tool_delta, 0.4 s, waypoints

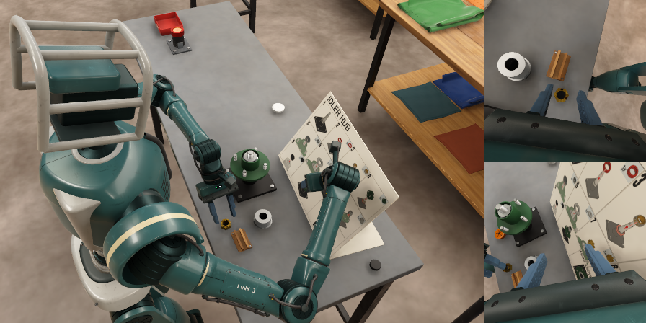R 227 922 696, -8 83 55, 99 0 15, 72. L -37 1050 667, 23 86 -46, -89 -1 -45, 46. Base. Camera 1108, 1 77 64, 100 -1 0

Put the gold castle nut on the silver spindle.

L492497514525497456500 B500500500
